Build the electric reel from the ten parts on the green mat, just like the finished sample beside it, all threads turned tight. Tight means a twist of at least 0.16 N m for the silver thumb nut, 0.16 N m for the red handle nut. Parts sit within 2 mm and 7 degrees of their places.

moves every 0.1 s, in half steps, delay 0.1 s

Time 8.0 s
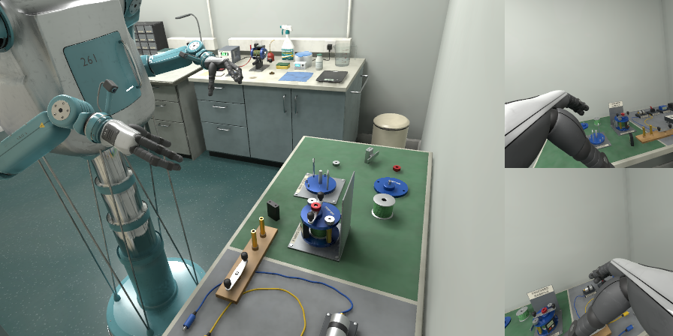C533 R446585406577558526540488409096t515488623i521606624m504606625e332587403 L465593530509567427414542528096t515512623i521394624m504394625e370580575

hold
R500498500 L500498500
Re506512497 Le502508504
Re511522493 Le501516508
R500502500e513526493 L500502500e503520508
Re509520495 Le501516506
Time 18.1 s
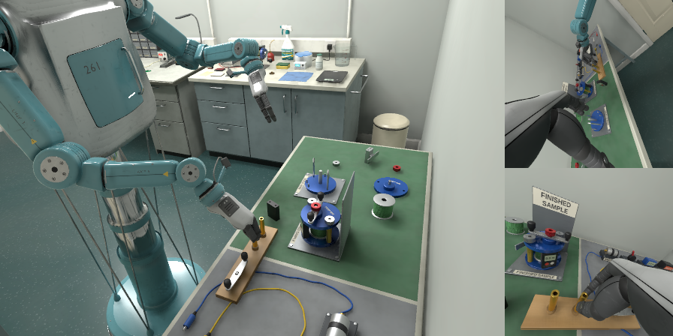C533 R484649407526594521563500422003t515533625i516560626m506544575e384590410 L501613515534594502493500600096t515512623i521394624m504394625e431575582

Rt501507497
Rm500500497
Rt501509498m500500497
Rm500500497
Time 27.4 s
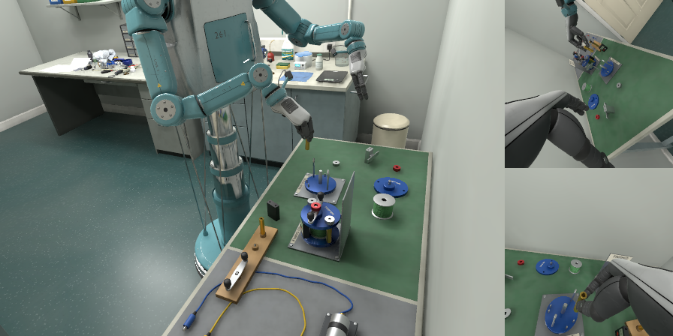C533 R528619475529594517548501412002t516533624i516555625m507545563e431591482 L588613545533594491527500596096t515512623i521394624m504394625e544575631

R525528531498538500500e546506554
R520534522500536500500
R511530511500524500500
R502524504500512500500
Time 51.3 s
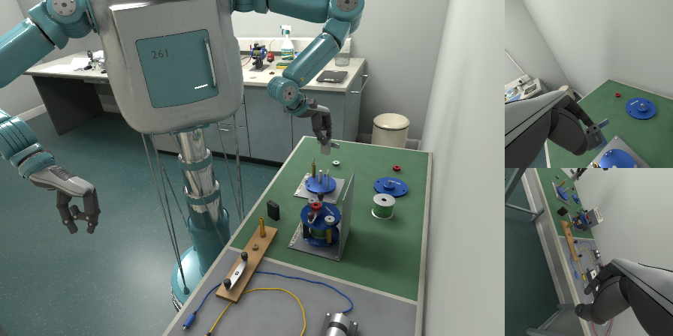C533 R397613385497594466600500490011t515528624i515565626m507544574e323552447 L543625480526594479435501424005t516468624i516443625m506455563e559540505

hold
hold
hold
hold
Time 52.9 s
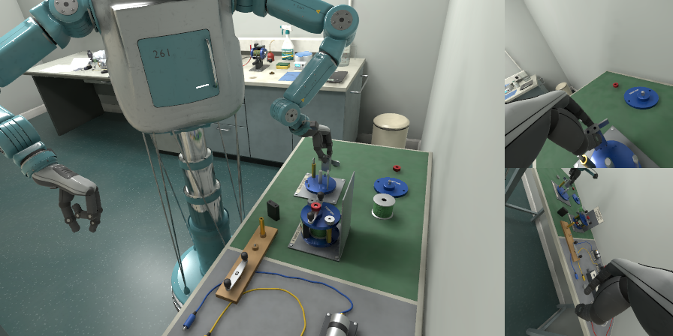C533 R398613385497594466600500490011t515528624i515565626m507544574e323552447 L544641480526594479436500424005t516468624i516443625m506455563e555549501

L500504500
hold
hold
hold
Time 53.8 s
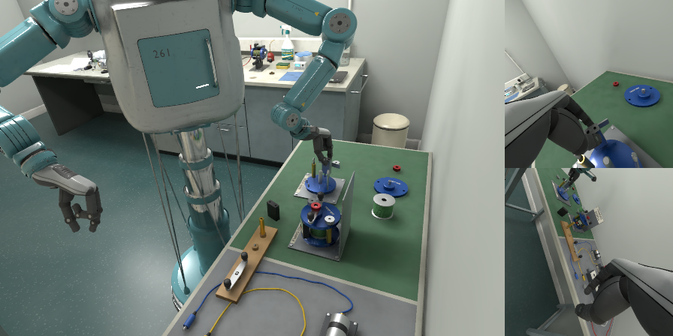C533 R398613385497594466600500490011t515528624i515565626m507544574e323552447 L545644480527595483436504424005t516468624i516443625m506455563e553551500

L500508500
L500506500
L500504500
L500504500
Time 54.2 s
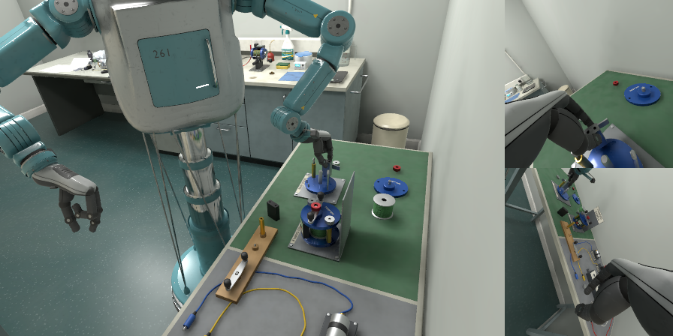C533 R398613385497594466600500490011t515528624i515565626m507544574e323552447 L545645480527595483436505424005t516468624i516443625m506455563e552552499

L500506500
L500508500
L500508500
L500508500
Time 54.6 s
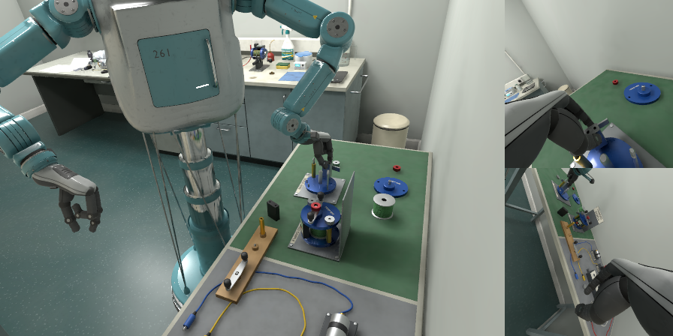C533 R398613385497594466600500490011t515528624i515565626m507544574e323552447 L545647480527595483436505424005t516468624i516443625m506455563e552553499

L500506500
L500504500
hold
hold
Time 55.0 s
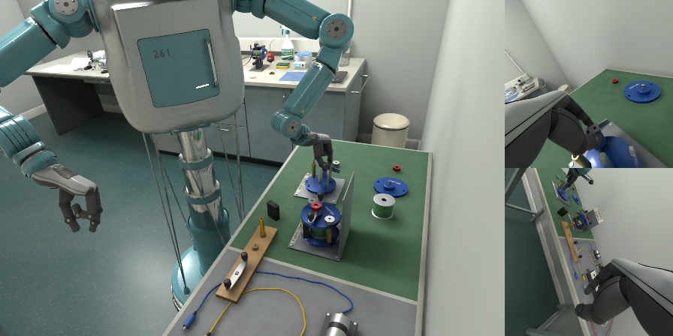C533 R398613385497594466600500490011t515528624i515565626m507544574e323552447 L545648480527595483435505424005t516468624i516443625m506455563e551554499

L500502500t500493498i501507497
Lt500499500i500501500
L500500500t500501500i500499500
Lt500502500i500499500
Lt500502500i500499500
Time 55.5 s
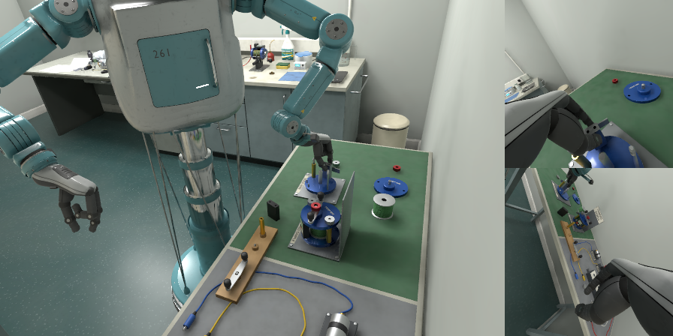C533 R398613385497594466600500490011t515528624i515565626m507544574e323552447 L545648480527595483435505424007t516470624i516441625m506455563e551554499

Lt500503500i500498500
Lt500504500i499493500m500500502
Lt500503500m500501507
Lt499500500m500501505
Lt500499500m500502505
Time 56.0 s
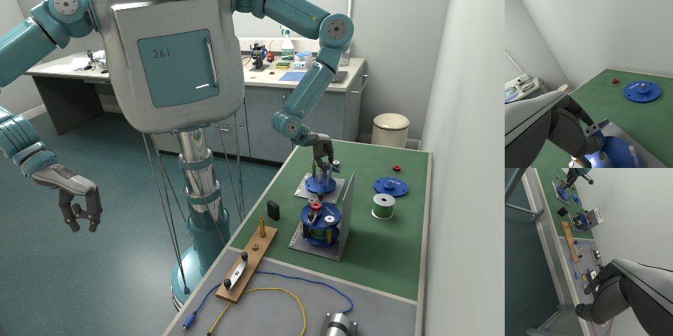C533 R398613385497594466600500490011t515528624i515565626m507544574e323552447 L545648480527595483435505424014t516474624i515434625m506456567e551554499

Lm500502504
Lm500501504
L500496500
L500490500m500499502
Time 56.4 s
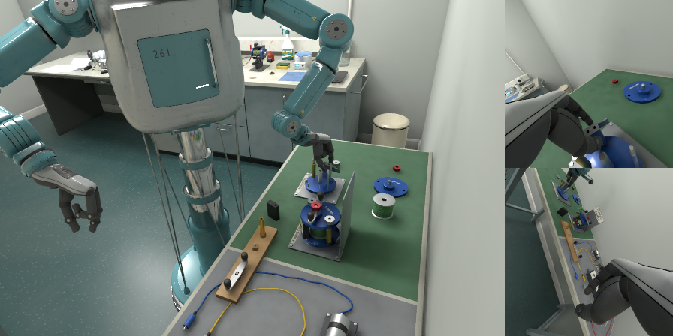C533 R398613385497594466600500490011t515528624i515565626m507544574e323552447 L545648480527595483435505424013t515473624i515433626m506458572e551554499

L500482500
L500472500
L500470500m500499501
L500476500m500499501
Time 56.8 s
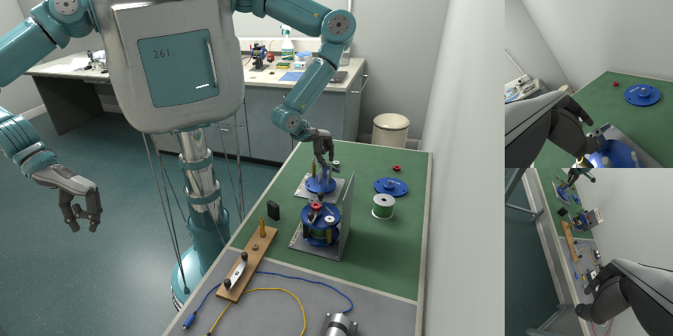C533 R398613385497594466600500490011t515528624i515565626m507544574e323552447 L545644480527595483435505424013t515473624i515433626m507457573e553551499

L500484500
L500492500
hold
hold
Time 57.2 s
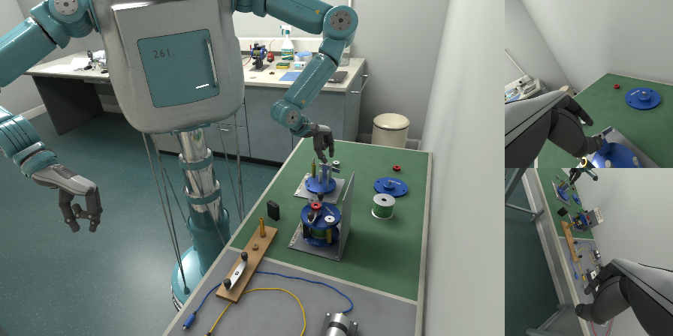C533 R398613385497594466600500490011t515528624i515565626m507544574e323552447 L545641480527595483435505424013t515473624i515433626m507457574e554549500

L500490498500496500500t500503501i500498500
L500480498500492502500t500508501i500492500
L500476496502482504500t500513500i500487500
L503478494504470504500t500517500i500484500
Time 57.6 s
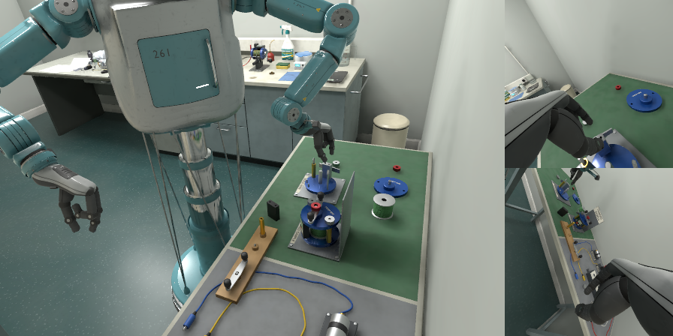C533 R398613385497594466600500490011t515528624i515565626m507544574e323552447 L545638480527595484439504421021t515478625i515428626m507456574e555548501

L505480491503464506500t500518500i500483500
L508482487503462506500t500518500i500482500
L512486483503462506500t500518499i500483499
L512488483503464508500t500515498i500486498
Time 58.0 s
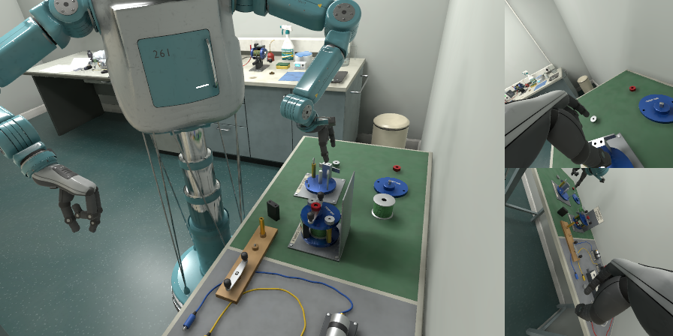C533 R398613385497594466600500490011t515528624i515565626m507544574e323552447 L546634478525597494461504408054t515500625i515405626m507456574e556546501

L512490481503464508500
L514490481501462506500
L514492481501462506500
L514494479499464508500t500501500
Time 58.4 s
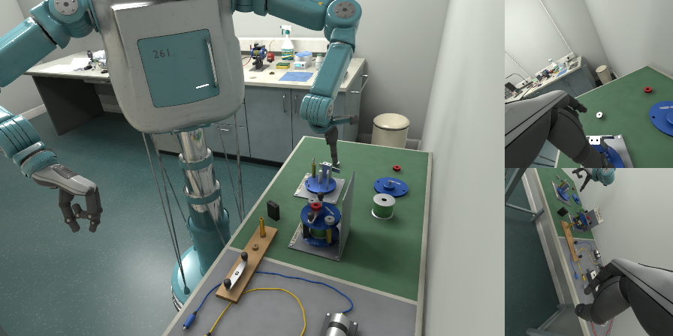C533 R398613385497594466600500490011t515528624i515565626m507544574e323552447 L549632474521598502488504401071t515511623i515395624m507456574e556545500

L514496479499464508500
L514498479499462508500
L514498479499462508500
L514498481497464506500e497498494
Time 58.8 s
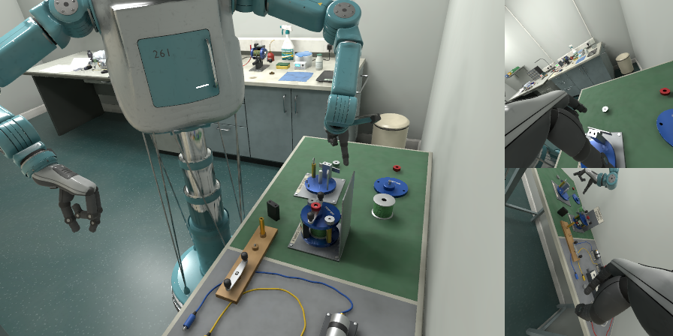C533 R398613385497594466600500490011t515528624i515565626m507544574e323552447 L552631470513599506516504401072t515512623i515395624m507456574e555546499

L514498481497464506500e495498491
L514498481497464506500
L514500479495462507500
L514502481495462507500
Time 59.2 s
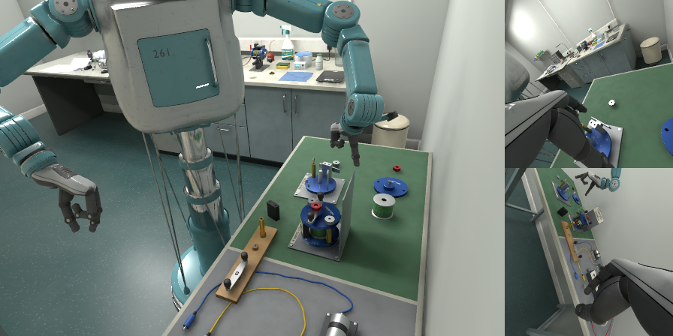C533 R398613385497594466600500490011t515528624i515565626m507544574e323552447 L554630466507600507542504409072t515512623i515395624m507456574e554546497

L516502482495464506500
L516500482495464506500
L514500481495464506500
L514502481494462503500
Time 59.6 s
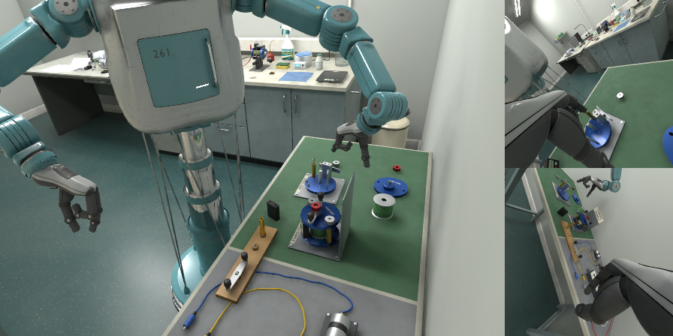C533 R398613385497594466600500490011t515528624i515565626m507544574e323552447 L557631462500600505565503424072t515512623i515395624m507456574e552549496

L514502481494462503500
L514502483494464503500
L514502481494464503500
L514502481494462503500
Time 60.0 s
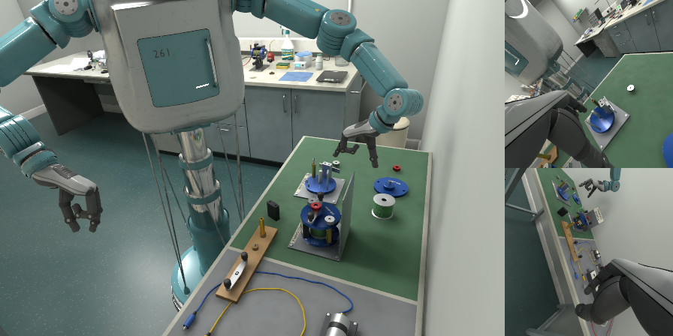C533 R398613385497594466600500490011t515528624i515565626m507544574e323552447 L560631458497600500583503444072t515512623i515395624m507456574e551551495

L512502481492462503500
L514504483492464501500
L514504483492464501500
L512502481492462501500
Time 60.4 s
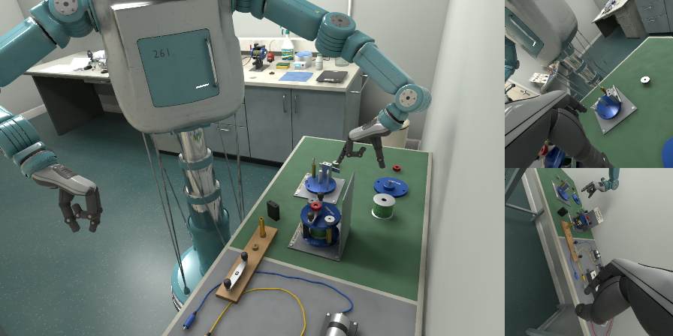C533 R398613385497594466600500490011t515528624i515565626m507544574e323552447 L563632454496600493595502469072t515512623i515395624m507456574e550552495

L514502481492462501500
L514504483492464501500
L512504483492464499500e519496526
L512504481492462499500
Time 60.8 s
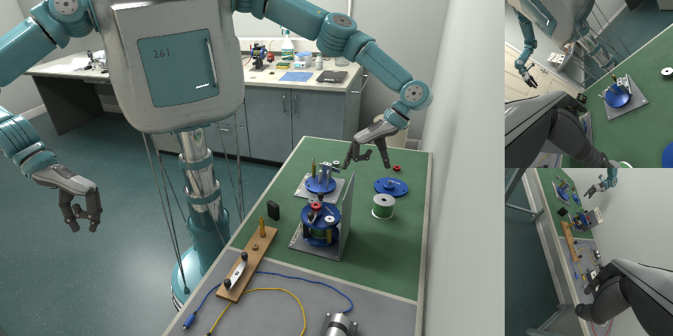C533 R398613385497594466600500490011t515528624i515565626m507544574e323552447 L566632450498599487600502496072t515512623i515395624m507456574e552553499

L512504481492462499500
L512506483492462499500
L512504483492464497500
L510504483492464497500
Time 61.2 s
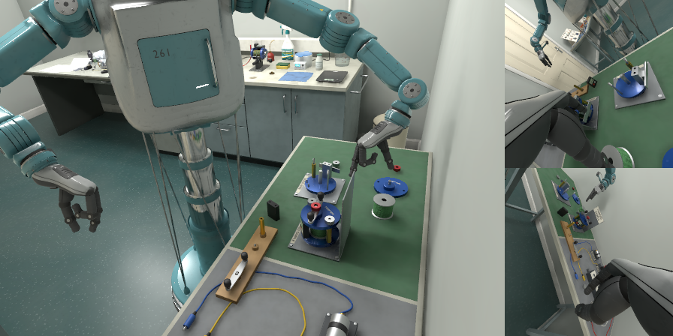C533 R398613385497594466600500490011t515528624i515565626m507544574e323552447 L569633446503598482597501524072t515512623i515395624m507456574e555553506

L510506483492462497500
L512506481492462497500
L512508483493464495500
L510510483493464495500
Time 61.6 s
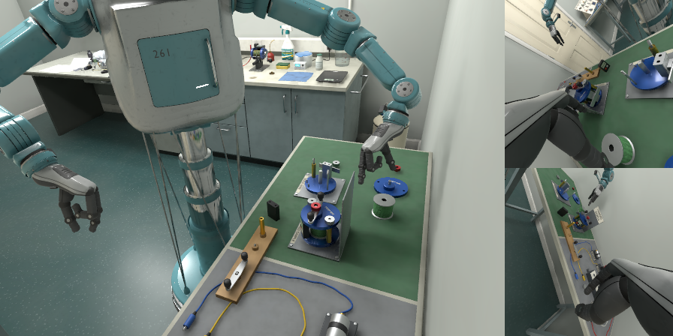C533 R398613385497594466600500490011t515528624i515565626m507544574e323552447 L571634442511597479587501550072t515512623i515395624m507456574e558552513

L510510483494462495500e508492521
L508510483494462495500
L508512483495462493500
L508516487495464493500
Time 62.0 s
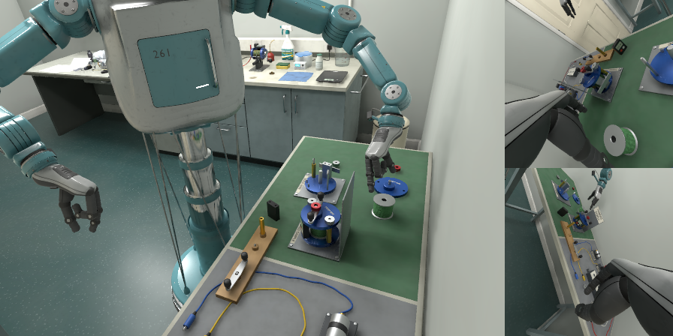C533 R398613385497594466600500490011t515528624i515565626m507544574e323552447 L574637438521596479570500572072t515512623i515395624m507456574e559551518

L505516491497470494500
L503514494496476496500
L500508496498486498500
L500504498498494498500
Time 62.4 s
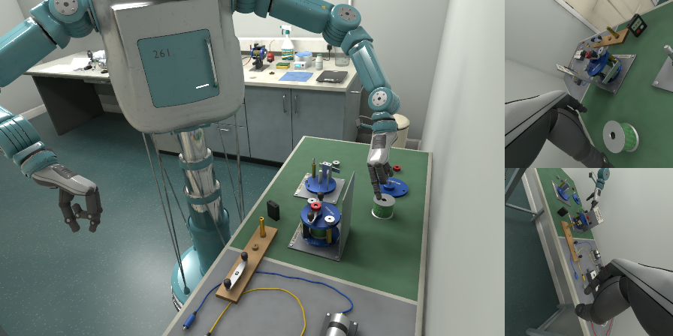C533 R398613385497594466600500490011t515528624i515565626m507544574e323552447 L575640437528594482553500585072t515512623i515395624m507456574e560551519

hold
L500502502500498500500
hold
hold
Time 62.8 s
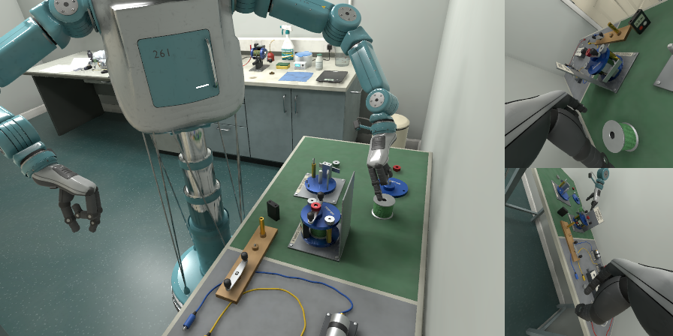C533 R398613385497594466600500490011t515528624i515565626m507544574e323552447 L575640437529594482551500586072t515512623i515395624m507456574e560551519

hold
L502512498t500495501i500505501
L502526498t500489501i500511501
L502542498t500489501i500513501
L504552498500502500500t500487500i500509499
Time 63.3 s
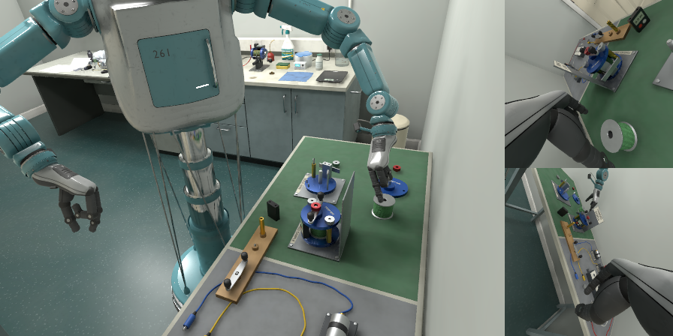C533 R398613385497594466600500490011t515528624i515565626m507544574e323552447 L575643436529594483551500586063t515507624i515402626m507456574e559553518

L504552500t500488500i500509499
L502544500t500488500i500511500
L500530500t500487500i500513500
L500518500t499500500i500503500
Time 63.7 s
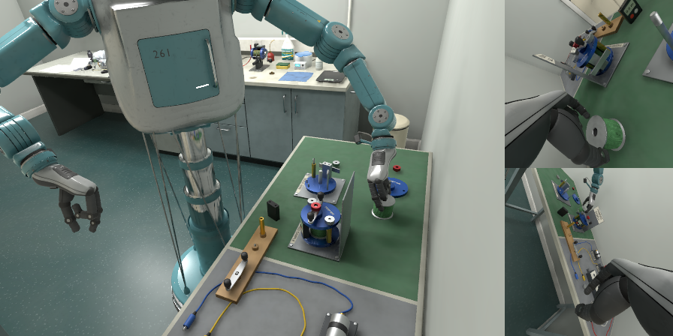C533 R398613385497594466600500490011t515528624i515565626m507544574e323552447 L576653436529594482552500585041t515492624i515416625m507456574e552563514

L500510500t500499500i500501500
Lt501491499i501509499m500500497
L500502500t501485498i501514498
Lm500500497
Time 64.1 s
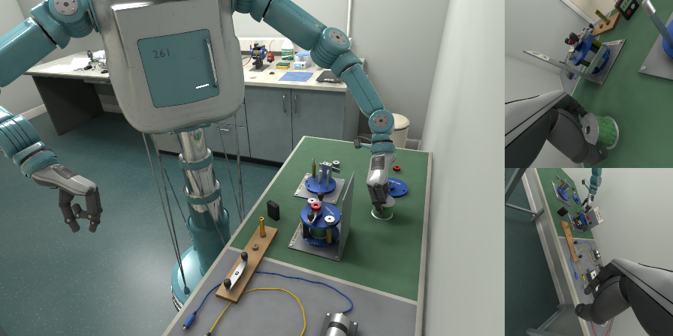C533 R398613385497594466600500490011t515528624i515565626m507544574e323552447 L576656436529594482552500585032t515486624i515422625m507456573e550565512

Lt500486498i501513498m500500497
Lm500500497
Lm500500497
Lm500500497
L500498500
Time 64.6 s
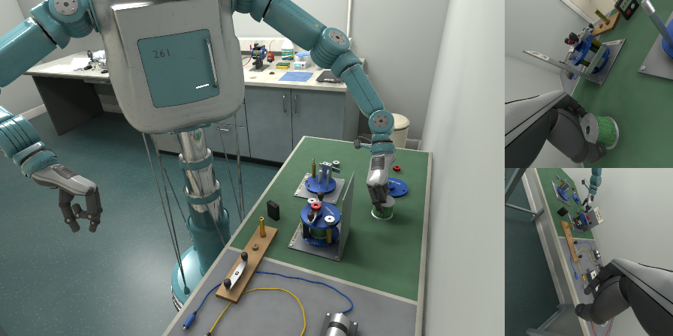C533 R398613385497594466600500490011t515528624i515565626m507544574e323552447 L576656436529594482552500585030t515484624i515424625m507456568e550565512

L500486500500502500500m500500497
L500468500500506500500e523470511
L500446502500514500500
L495430506500524500500m500499498
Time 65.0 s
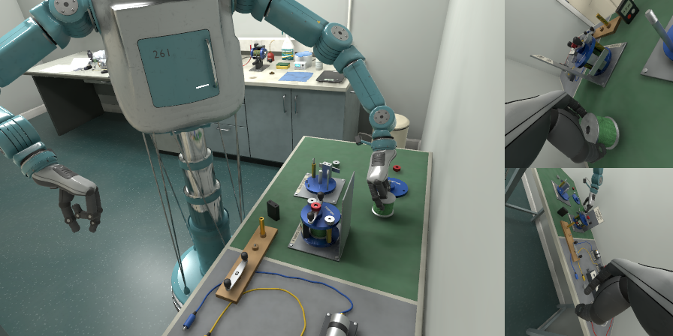C533 R398613385497594466600500490011t515528624i515565626m507544574e323552447 L576651436529594481555500584030t515484624i515424625m507456564e553562514

L488420513500532500500
L482416520500534500500
L472420531500536500500
L461430540500536502500
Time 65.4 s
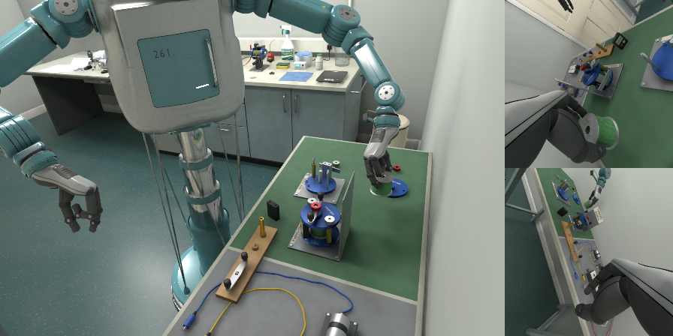C533 R398613385497594466600500490011t515528624i515565626m507544574e323552447 L573634439524594475572500569030t515484624i515424625m507455563e560552521

L452446549500536502500e517456548
L443462556502536500500e513460544
L439476561502536500500e509470541
L436488563500536502500e506476539
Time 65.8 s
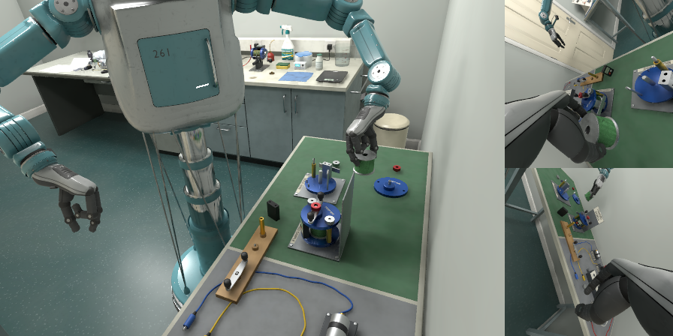C533 R398613385497594466600500490011t515528624i515565626m507544574e323552447 L562624450517594470588499548030t515484624i515424625m507455563e564542531

L436498563500538502500
L436506563500536502500
L436514563502536502500
L439520560502536500500
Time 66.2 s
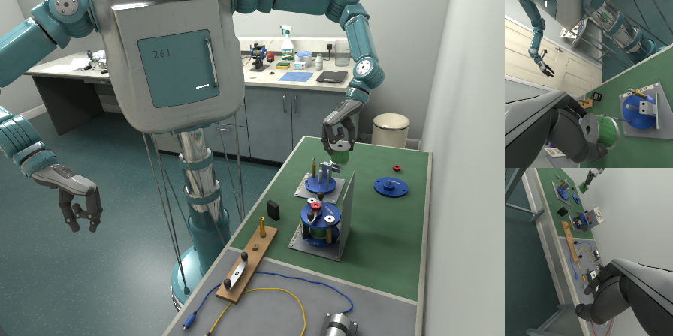C533 R398613385497594466600500490011t515528624i515565626m507544574e323552447 L548624463508594467597500523030t515484624i515424625m507455563e564538539

L452532547500532500500
L466542534500528502500
L482538518502518502500
L495528506500510500500
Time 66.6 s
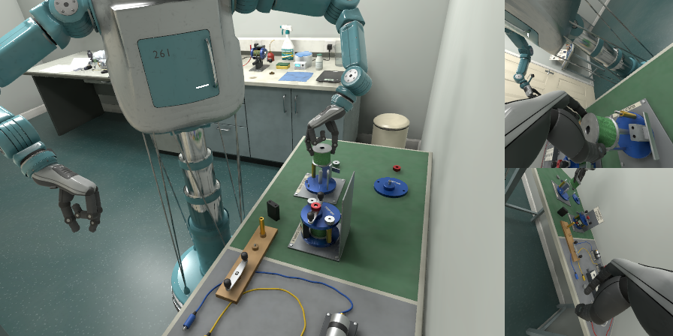C533 R398613385497594466600500490011t515528624i515565626m507544574e323552447 L538631472500594466600500500030t515484624i515424625m507455563e564539540

L498518502
L500508500
L500502500
hold
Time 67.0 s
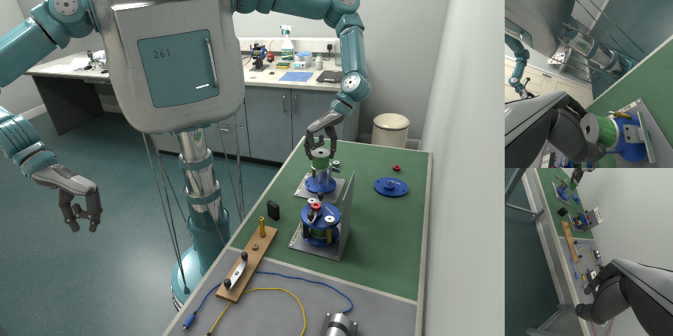C533 R398613385497594466600500490011t515528624i515565626m507544574e323552447 L538635473499594466600500498030t515484624i515424625m507455563e563542539

L500500500
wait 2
L500502498502500500500
L502506498
L504510498502500502500
L504510498
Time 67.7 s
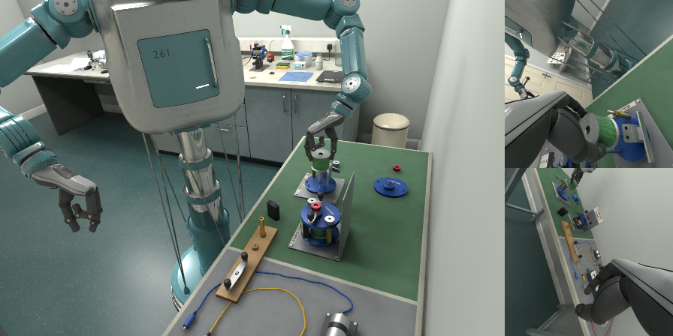C533 R398613385497594466600500490011t515528624i515565626m507544574e323552447 L538636473499594467600500498030t515484624i515424625m507455563e563543538

L502508498
L500508500
L500506500
L500506500
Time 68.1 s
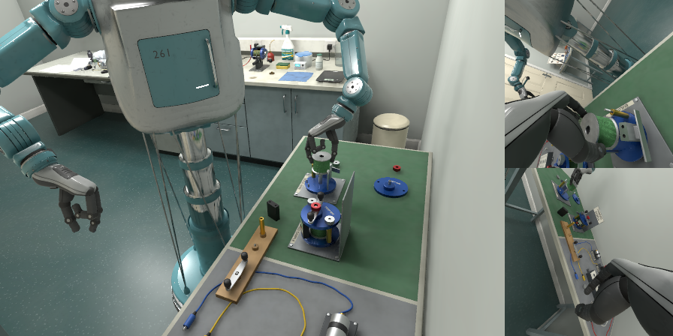C533 R398613385497594466600500490011t515528624i515565626m507544574e323552447 L539638472498594467600501498030t515484624i515424625m507455563e563544537

L500504500
L500504502
L500506500
L500506500
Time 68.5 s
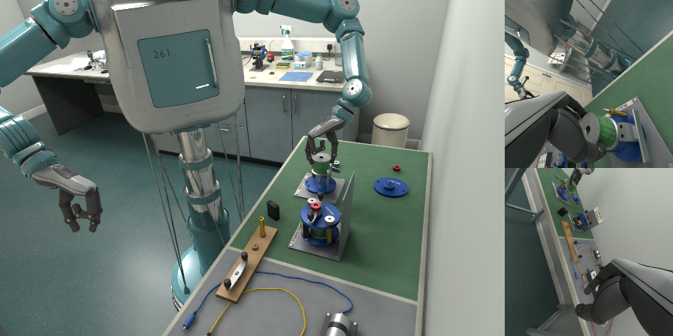C533 R398613385497594466600500490011t515528624i515565626m507544574e323552447 L539639472498594467600501498030t515484624i515423625m507455563e563545537

L502506500
L502510500
L502512500
L502512500
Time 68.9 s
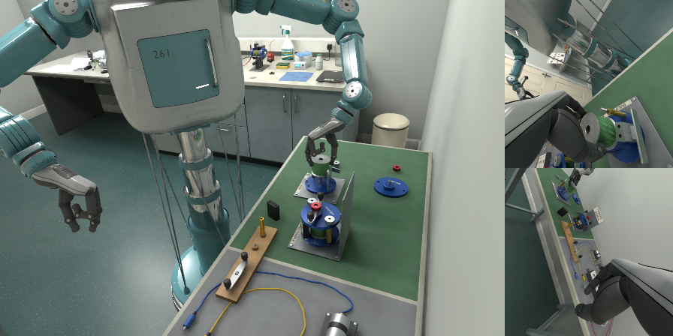C533 R398613385497594466600500490011t515528624i515565626m507544574e323552447 L538641472498594467600501498030t515484624i515423625m507455563e562546536

L502510500
L502510500
L502512500
L502512500
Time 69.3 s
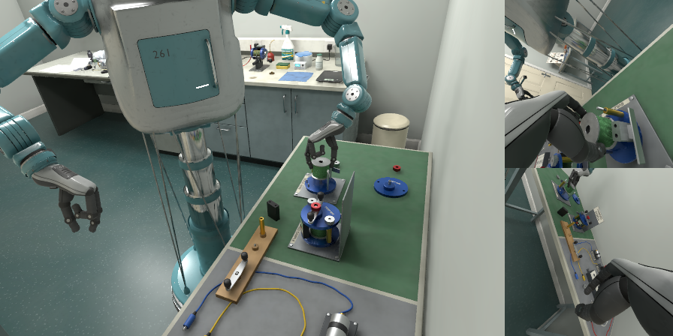C533 R398613385497594466600500490011t515528624i515565626m507544574e323552447 L538643472498594467600501498030t515484624i514423625m507455563e562548535

L502512500
L502510502
L502510502
L502512500
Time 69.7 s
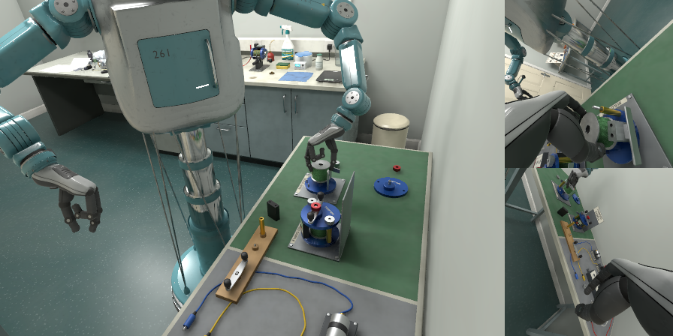C533 R398613385497594466600500490011t515528624i515565626m507544574e323552447 L538645472498594467600501498030t514484624i514423625m507455563e561550534

L502512500
L502512502
L502512502
L502510502
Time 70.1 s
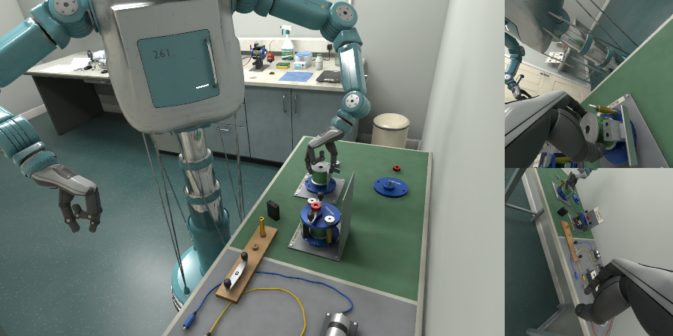C533 R398613385497594466600500490011t515528624i515565626m507544574e323552447 L538648472498594467600501498030t514483624i514423625m507455563e561551534

L502510502
L502508502
L502506500t502489499i502514498
L502506500
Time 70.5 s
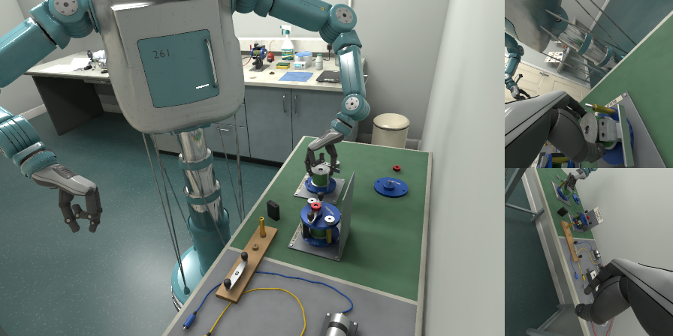C533 R398613385497594466600500490011t515528624i515565626m507544574e323552447 L538650472498594467600501498030t514483624i514423625m507455563e560553533

hold
L502502502
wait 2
Lt501494499i501507499
Lt499500500i500501500
Lt500501500i500499500
Lt500502500i500499500
Lt500502500i500499500
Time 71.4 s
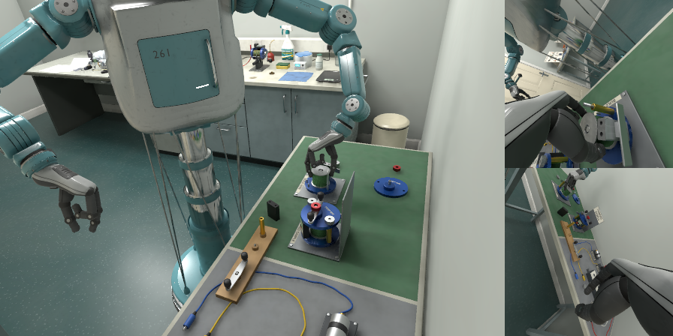C533 R398613385497594466600500490011t515528624i515565626m507544574e323552447 L539650472498594467600501498032t514484624i515421625m507455563e560553533

Lt500503500i500498500
Lt501508500i501492500m500501504
Lt501508500i500492500m500502507
Li500495500m500502507
Lm500500506
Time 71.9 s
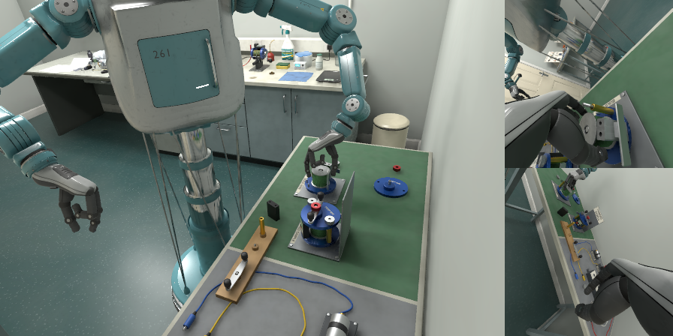C533 R398613385497594466600500490011t515528624i515565626m507544574e323552447 L539650472498594467600501498042t514492624i515413625m507457566e560553533

Lm500499505
hold
hold
L500498500
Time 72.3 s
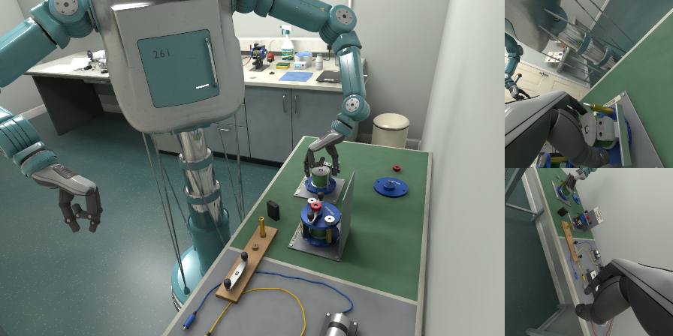C533 R398613385497594466600500490011t515528624i515565626m507544574e323552447 L539650472498594467600501498045t515494624i515412625m507456574e560553533

L500494500
L500490500
L500482500
L500472500e510474503
